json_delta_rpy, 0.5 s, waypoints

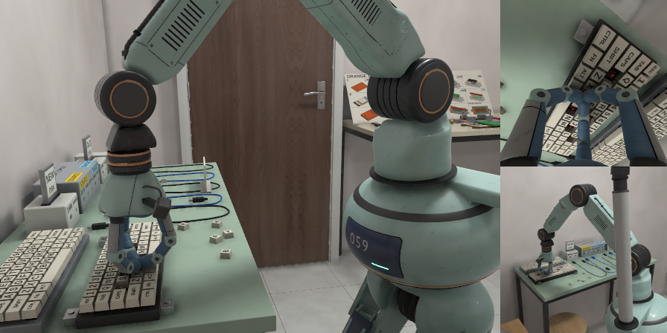R 512 -25 883, 1 0 -100, 94 -34 1, 0, tips 0 -8 134, 7 4 134, -7 4 134. Base. Camera 646 564 1173, -48 -85 -23, -87 49 -2

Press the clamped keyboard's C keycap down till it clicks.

{"arm": {"position": {"x": 0.0, "y": 0.0, "z": -22.0}, "rotation": {"roll": -0.1, "pitch": 0.0, "yaw": 0.7}, "grip": 0.16, "thumb": {"thumb_x": 0.0, "thumb_y": 20.9, "thumb_z": -19.0}, "index": {"index_x": -26.1, "index_y": -15.0, "index_z": -30.0}, "middle": {"middle_x": 25.7, "middle_y": -15.1, "middle_z": -29.0}}, "base": {"forward": 0.2, "left": 0.3, "turn_left": 0.0}}
